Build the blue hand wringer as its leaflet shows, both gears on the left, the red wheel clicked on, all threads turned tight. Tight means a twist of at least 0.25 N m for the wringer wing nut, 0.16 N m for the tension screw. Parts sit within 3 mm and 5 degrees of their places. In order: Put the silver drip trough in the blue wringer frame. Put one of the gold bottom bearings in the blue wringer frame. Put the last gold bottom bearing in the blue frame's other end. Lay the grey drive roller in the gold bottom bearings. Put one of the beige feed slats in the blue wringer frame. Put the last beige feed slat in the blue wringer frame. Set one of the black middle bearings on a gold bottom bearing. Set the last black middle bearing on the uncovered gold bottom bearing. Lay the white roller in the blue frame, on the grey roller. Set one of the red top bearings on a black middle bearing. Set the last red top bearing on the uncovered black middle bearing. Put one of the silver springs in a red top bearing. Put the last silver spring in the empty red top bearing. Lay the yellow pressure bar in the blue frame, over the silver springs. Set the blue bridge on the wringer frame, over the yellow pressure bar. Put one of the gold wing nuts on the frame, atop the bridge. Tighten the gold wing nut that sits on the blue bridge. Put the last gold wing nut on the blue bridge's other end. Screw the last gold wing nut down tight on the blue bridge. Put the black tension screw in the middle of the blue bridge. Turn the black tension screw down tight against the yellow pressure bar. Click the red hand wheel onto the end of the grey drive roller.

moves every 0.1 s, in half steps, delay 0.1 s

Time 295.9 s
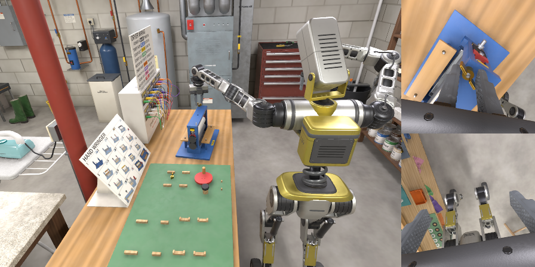C530 R645620563500600500600500491110e707578528 L492656607499600501599501511022e539618554

L502500501499564502500
L502500501499564502497
L502500501500562500490
L502500501498562499500
L500500500500564500507
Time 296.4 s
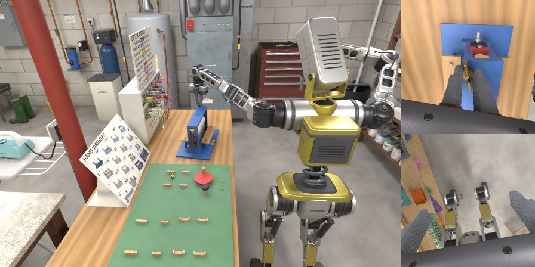C530 R645621563500600500600500491110e707578528 L493656607499600501589501454015e539619554

L500500500500564500500
L500500500499562502500
L498500499499562502500
L500500500500564500500e493508496
L500500500500564500500
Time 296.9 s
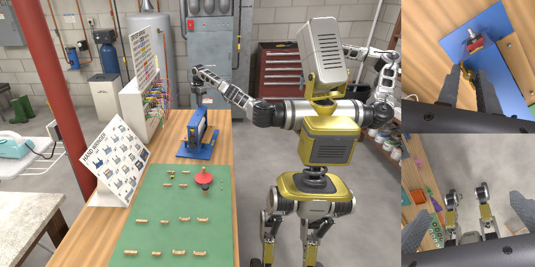C530 R645621563500600500600500491110e707578528 L493656607499600501548501412022e539619554

L498502499499562502500
L498502499499562502500
L498500499499564502500
L497500501500564500500
L499500502500556500500
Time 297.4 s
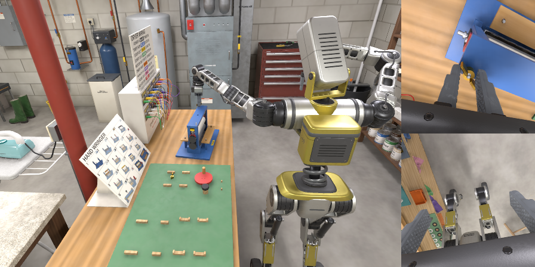C530 R645621563500600500600500491110e707578528 L493656607499600501484501401022e538621553

L499500502499544502500
L499500502499524502500
L499500502500508500500
hold
hold
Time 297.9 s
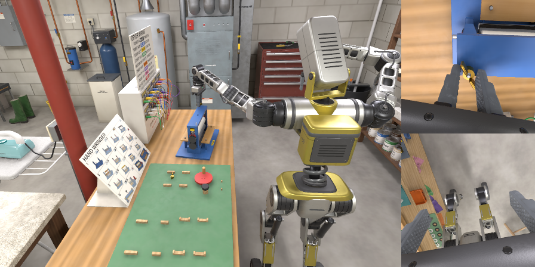C530 R645621563500600500600500491110e707578528 L493656607499600501459500409022e537621553

L501500503502498501537
hold
L501500503500500500500
L500500500
L498500499500476500500
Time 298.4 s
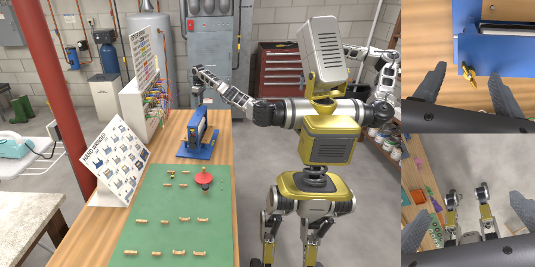C530 R645621563500600500600500491110e707578528 L493657607499600501459501409059e537621553

L500500500501434498500
L502500501501406498500
L502500501501396498500
L500500500501394498500
L498500499500394500500
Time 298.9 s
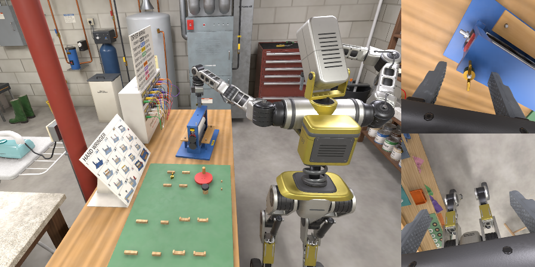C530 R645621563500600500600500491110e707578528 L493656607500600501528501404059e538619553

L500500500500396500500
L500500500503396499500
L500500500503394499500e504502502
L500500500500394500500
L500500500500394500500
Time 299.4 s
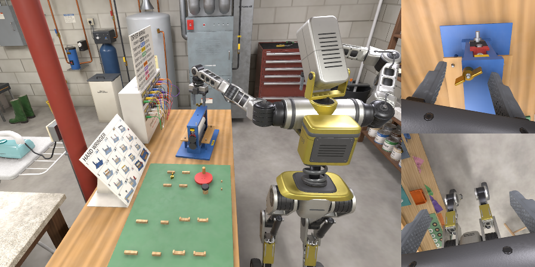C530 R645620563500600500600500491110e707577528 L493657607499600501595501470059e539618554

L500498500503396499500
L500500500501396498500
L500500500501394498500
L500500500501394498500
L500500500501394498500
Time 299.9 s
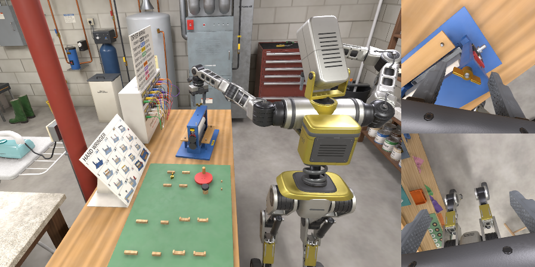C530 R645621563500600500600500491110e707577528 L492657607499600501584500555059e540617554

L500500500500418500500
L500500500500460500500
hold
hold
L500500500500502500463
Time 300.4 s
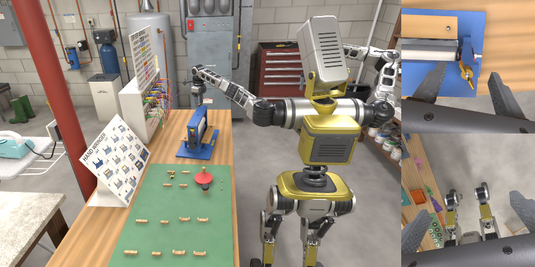C530 R645621563500600500600500491110e707577528 L493656607500600501540499591059e540616554

hold
hold
hold
L500500500500514500500
L500500500499538502500e498508499
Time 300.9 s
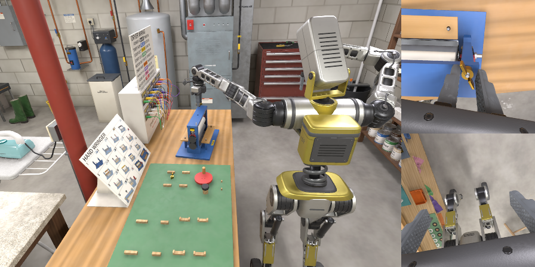C530 R645621563500600500600500491110e707577528 L492656607500600501541499591022e540616554

L499500502499556502500
L499500502500564500500
L499500502500564500500
L499500502500564500500
L501500503500564500500
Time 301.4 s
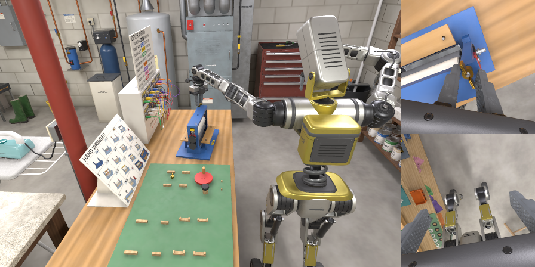C530 R645621562500600500600500491110e707577528 L492656607499600501579500562022e540617554

L501500503502564501500
L501500503502564501500
L501500503499564502500
L500500500499564502500
L502500501500564500500
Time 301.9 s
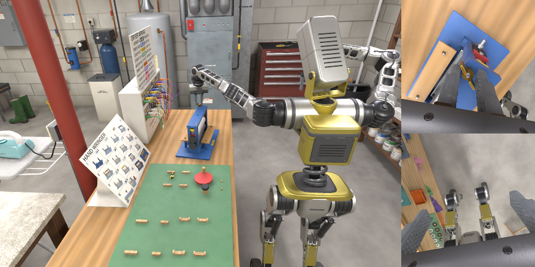C530 R645621563500600500600500491110e707577528 L492656607499600501600501507022e540617554

L502500501500564500500
L502500501500564500500
L502500501500562500500e495510497
L502500501500562500500
L500500500499564502500
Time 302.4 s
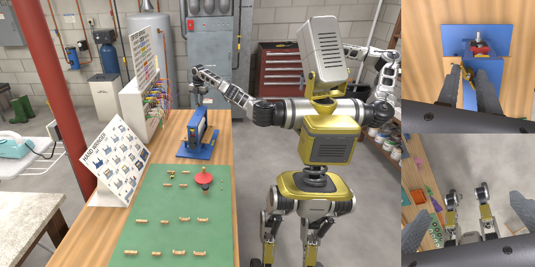C530 R645621563500600500600500491110e707578528 L492656607499600501584501446022e539619554

L500500500499564502500
L500500500498562499500
L500500500498562499500
L500500500499564502500
L500500500499564502500
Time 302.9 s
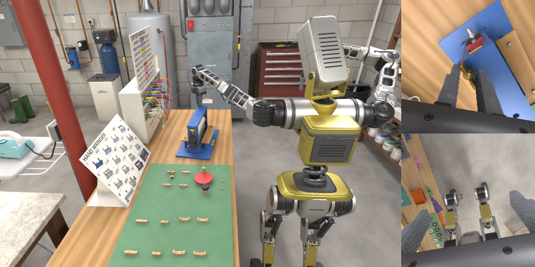C530 R645621563500600500600500491110e707578528 L493656607500600501545501411022e538619553

L500500500500564500500
L500500500500564500500
L499500502499560502500
L497500501499550502500
L497500501500534500500
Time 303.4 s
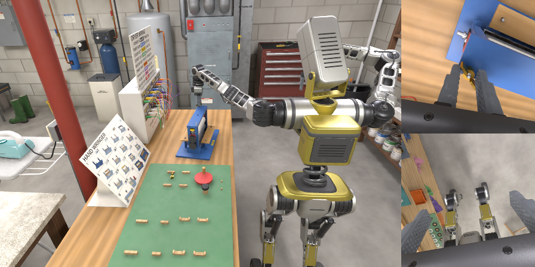C530 R645621562500600500600500491110e707578528 L493656607499600501483500402022e538620553

hold
hold
L499500502502500501500
hold
hold
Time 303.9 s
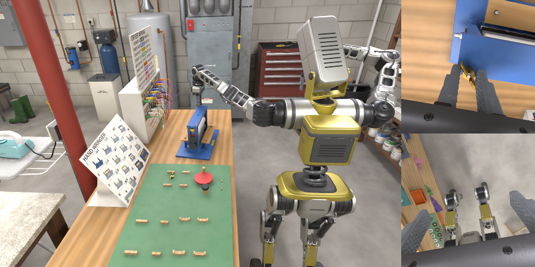C530 R645621563500600500600500491110e707578528 L493656607499600501472501404022e538620553

hold
L499500502500500500537
hold
hold
hold
L500500500500476500500
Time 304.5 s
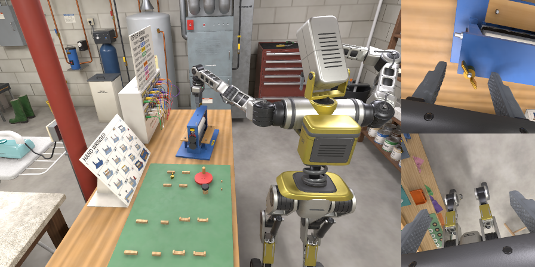C530 R645621563500600500600500491110e707578528 L492656607499600501472501404059e537620553

L500500500500434500500
L500500500501406498500
L500500500501396498500
L500500500501394498500
L500500500500394500500
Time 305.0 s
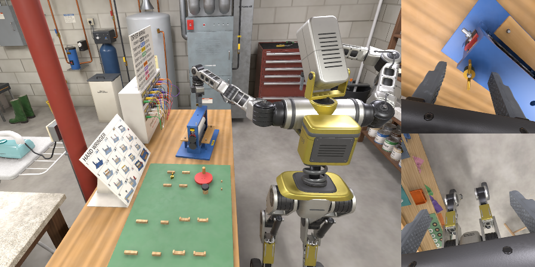C530 R645621563500600500600500491110e707578528 L492656607500600501532501405059e538619553

L500500500502396501500e503502504
L502500501503396499500
L500502500501394498500
L500500500501394498500
L500500500501396498500
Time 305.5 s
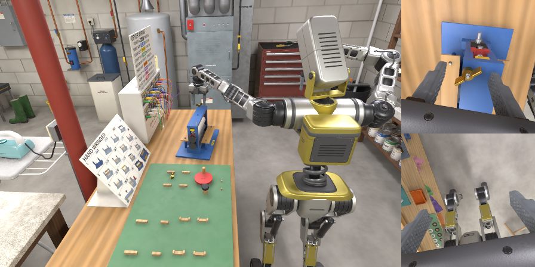C530 R645621563500600500600500491110e707577528 L492657607499600501597501474059e539618554

L500500500501396498500
L500500500500394500500
L500500500500394500500
L500500500502394501500
L500498500503396499500
